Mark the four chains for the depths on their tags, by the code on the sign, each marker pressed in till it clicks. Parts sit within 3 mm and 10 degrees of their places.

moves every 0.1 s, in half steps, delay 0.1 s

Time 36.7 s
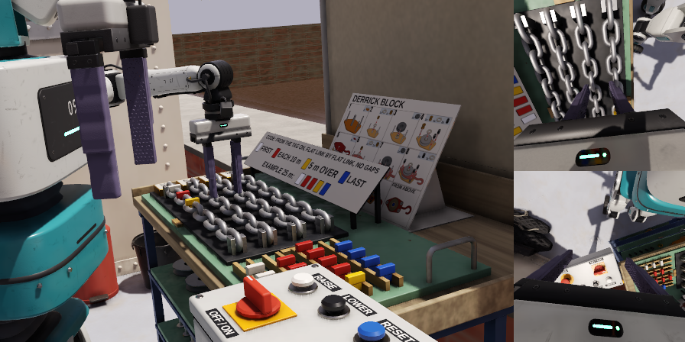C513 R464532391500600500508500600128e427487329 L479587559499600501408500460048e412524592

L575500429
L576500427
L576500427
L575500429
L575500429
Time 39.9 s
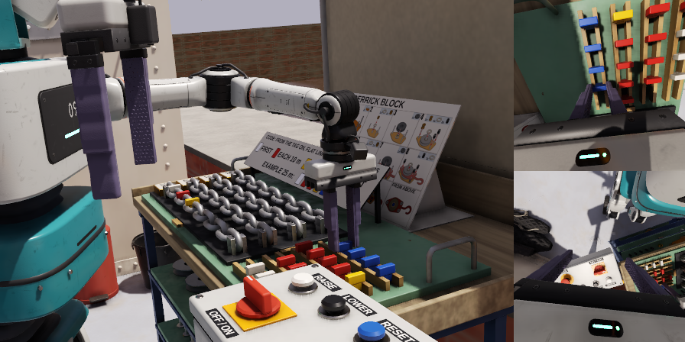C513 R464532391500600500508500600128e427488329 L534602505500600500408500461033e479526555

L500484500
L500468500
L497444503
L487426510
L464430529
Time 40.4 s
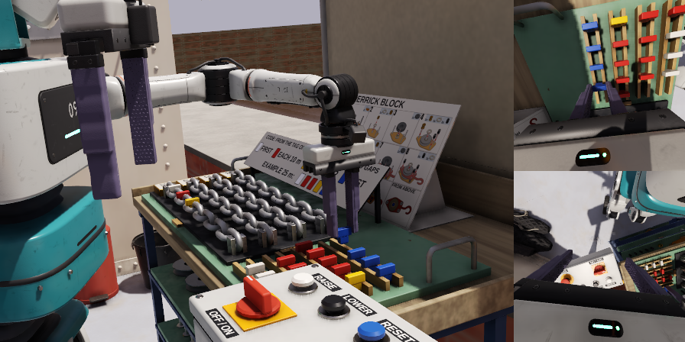C513 R464532391500600500508500600128e427488329 L534592505500600500408500461033e479523556

L441448549
L425470562
L419488566
L419498566e422498569
L419502566e418500563
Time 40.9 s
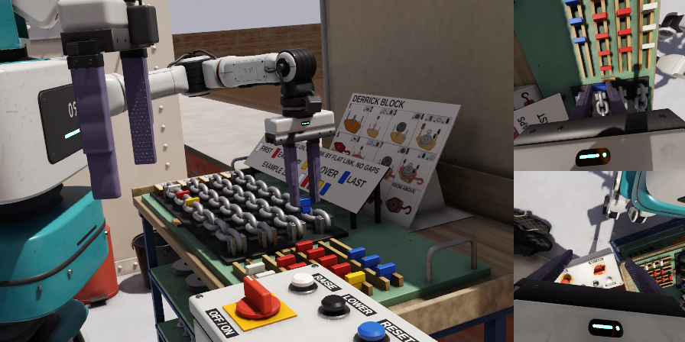C513 R464532391500600500508500600128e427488329 L516582520501600500408501461033e465519572

L418502568
L418502568
L418502568
L418502568
L418500568
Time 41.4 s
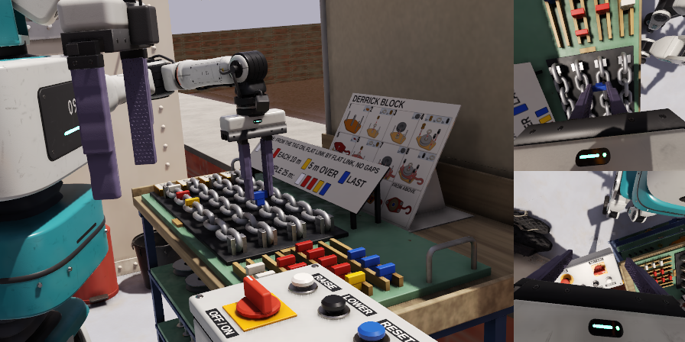C513 R464532391500600500508500600128e427487329 L494582539501600500408501461033e440521587

L419500566
L420502567e386516509
L420502567e386520498
L425506560e395518491
L435512553e411514485
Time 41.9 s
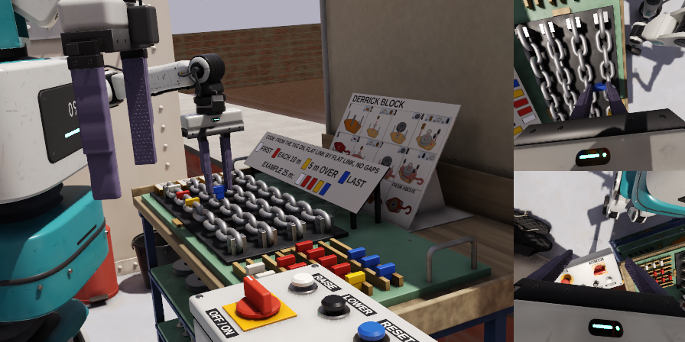C513 R464532391500600500508500600128e427487329 L472583557501600500408501461033e408525592

L453516539
L473516523
L486514512
L496510505
L499506502
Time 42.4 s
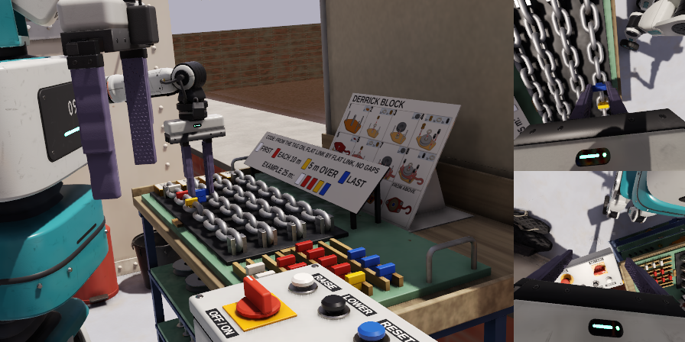C513 R464532391500600500508500600128e427487329 L462587565500600500408500461033e392527589

hold
hold
hold
L501514498
L499528497
L501534498
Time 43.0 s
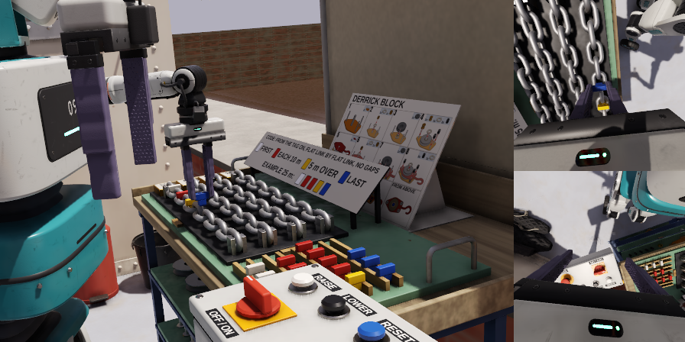C513 R464532391500600500508500600128e427487329 L462589565500600500408500461033e391527589

L500534500
L500534500
L500532500
L500528500
L500528500
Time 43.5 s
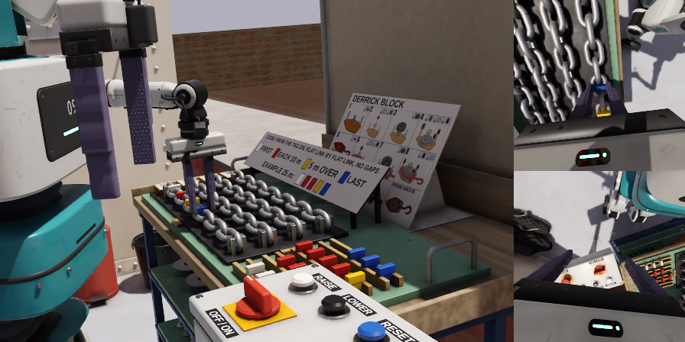C513 R463532391500600500508500600128e427487329 L462597565500600500408500461033e391525589

L500514500e498510499
L500500500
L500496500
hold
hold
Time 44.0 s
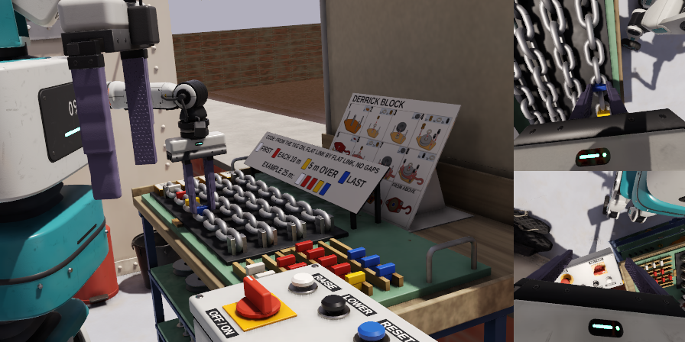C513 R464532391500600500508500600128e427487329 L462597565500600500408500460033e391526589

hold
L500500500
hold
hold
hold
L500500500500500500515
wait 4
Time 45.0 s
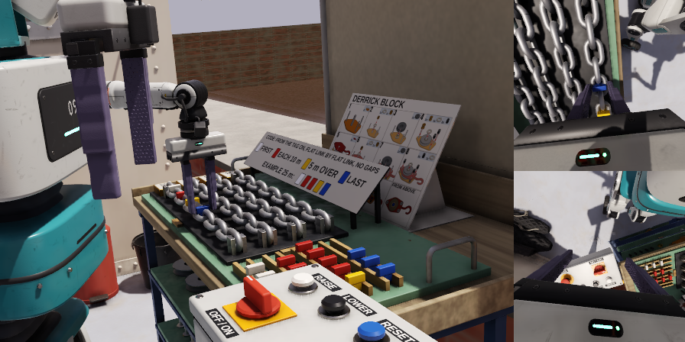C513 R464532391500600500508500600128e427487329 L462597565500600500408500460047e391526589

hold
hold
L501486498
L503470493
L513462469
L523462438
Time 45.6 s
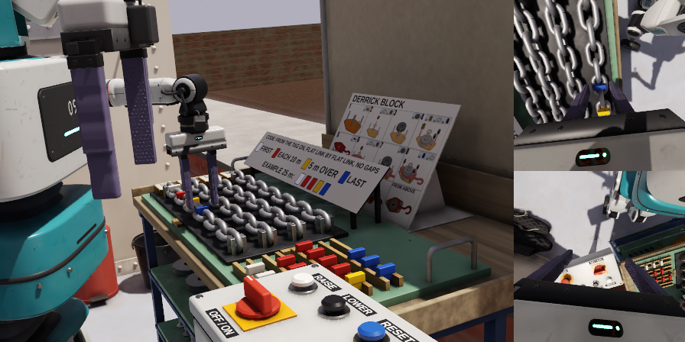C513 R464532391500600500508500600128e427487329 L463592563500600500408500460048e391526589

L533474416
L538488403
L538496397
L538500397
L540502398
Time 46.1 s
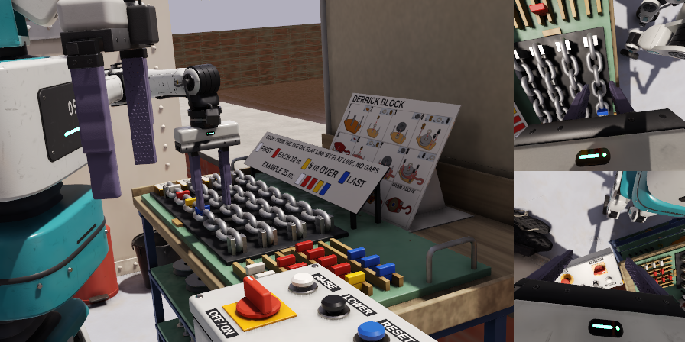C513 R464532391500600500508500600128e427487329 L472587539500600501408500461048e416523592

L540500398
L538500397e624482456
L538500397e621480444
L540500398e610486437
L540504398e601490429
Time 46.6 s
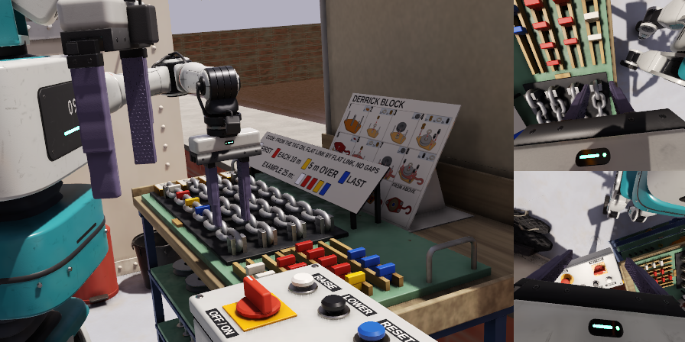C513 R464532391500600500508500600128e427487329 L483587510500600501408500460048e452519581

L538510403
L534516412
L524520436
L515522463
L507520483
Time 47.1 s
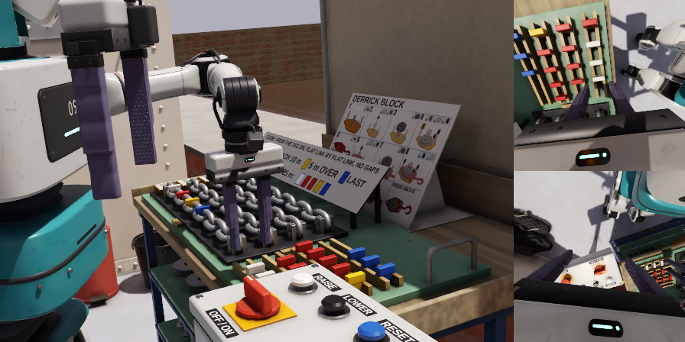C513 R464532391500600500508500600128e427487329 L491591488499600501408500460048e475519561

L502516494
L501508498
hold
hold
L500518500
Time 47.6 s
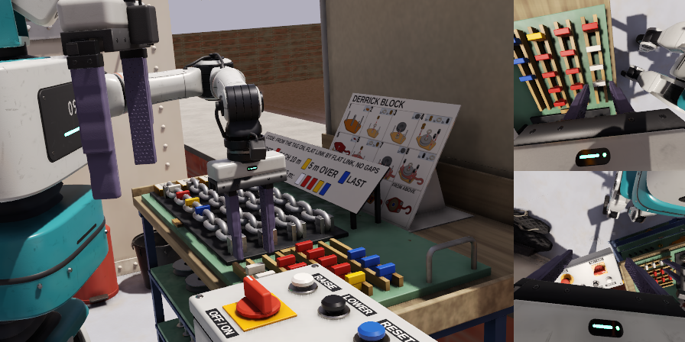C513 R464532391500600500508500600128e427487329 L492594486500600500408500460048e477521559

L500536500
L501536498
L503526499
L500514500
hold
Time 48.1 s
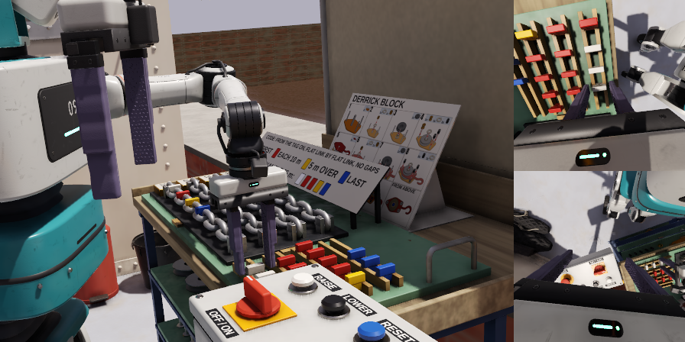C513 R464532391500600500508500600128e427487329 L492602486500600500408500461048e477524559

hold
L500500500500500500460
L500500500500500500460
L500500500500500500460
L500500500500500500460
L500500500500500500490
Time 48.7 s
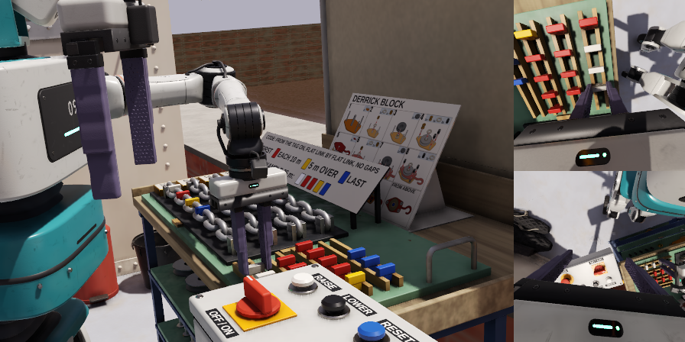C513 R464532391500600500508500600128e427487329 L492602486500600500408500461033e477524559

L500500500500500500490
L500498500500500500490
L500484500
L502466501
L500440506
L495422517e486462518
L485430546e463462541
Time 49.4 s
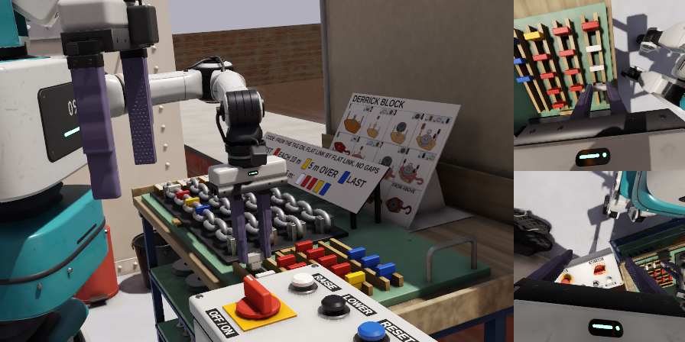C513 R464532391500600500508500600128e427487329 L492594486500600500408500460033e476521560

L479450576
L474472595
L471486603
L470498604
L472500603
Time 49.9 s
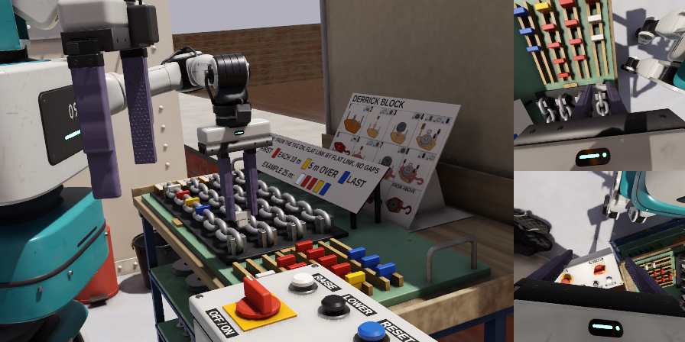C513 R464532391500600500508500600128e427488329 L486582507500600500408500461033e458517577

L472502603
L470502604e385512541
L470500604
L471500603
L472502603
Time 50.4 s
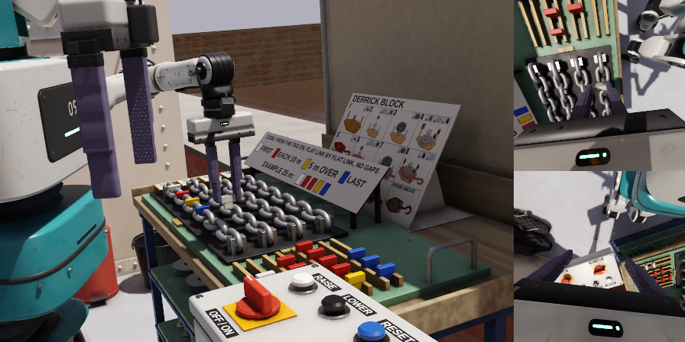C513 R464532391500600500508500600128e427487329 L478582536500600499408500461033e427522591

L472500603
L472500603
L472500605e421516491
L472500605e436518488
L471500603
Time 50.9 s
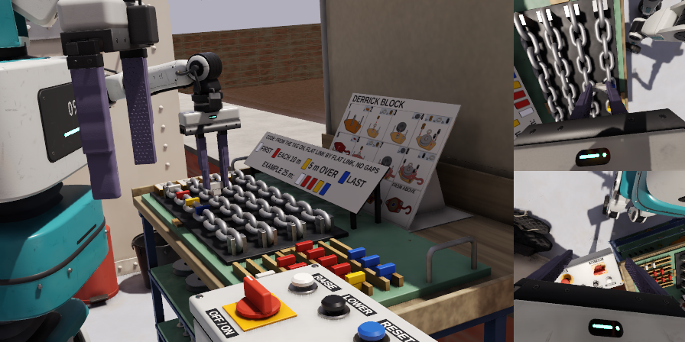C513 R464532391500600500508500600128e427487329 L471582565500600499408500461033e401526591

L471500603
L472500603
L472500603e475504492
L472500603e485510494
L472500603
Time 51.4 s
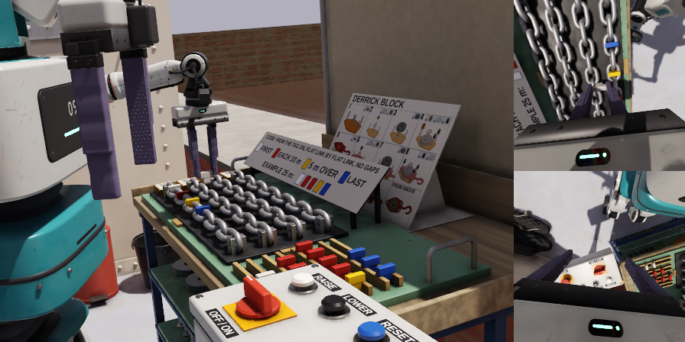C513 R464532391500600500508500600128e427487329 L463582594500600499408500461033e389528588

L473504601
L475508596
L477512586e509498504
L486516561e511502505
L494518536e507500503
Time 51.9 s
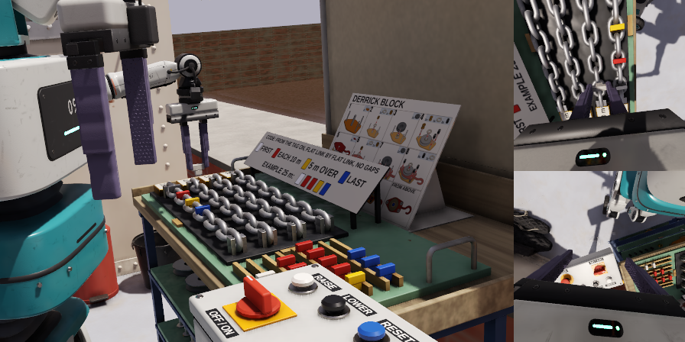C513 R464532391500600500508500600128e427487329 L455584620500600499408500460033e389528588

L498514516e504498502
L500510506e502500501
L502506501e502500501
Le500500500
L501500498
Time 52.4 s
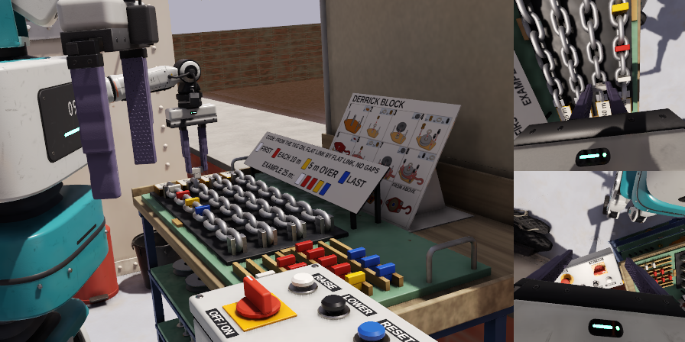C513 R464532391500600500508500600128e427487329 L454587626500600500408500461033e390528588

hold
L500502500
L500514500
L501526498
L501534498
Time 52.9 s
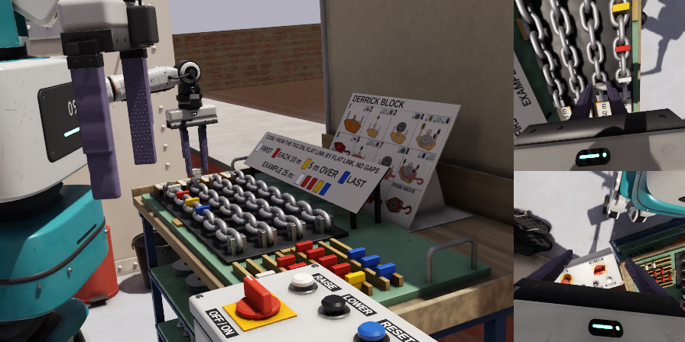C513 R464532391500600500508500600128e427487329 L454588626500600500408500461033e390528588

L500536500
L500536500e500506500
L500536500e502508501
L500530500e502506501
L500534500e502504501
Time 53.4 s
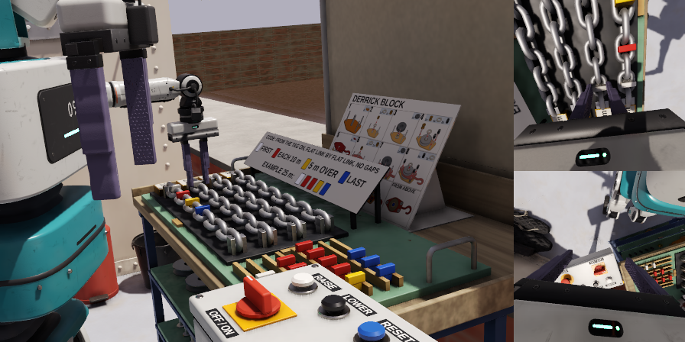C513 R464532391500600500508500600128e427487329 L454596625500600500408500461033e389529588

L500518500e496504498
L500500500e496504498
L500496500
hold
hold
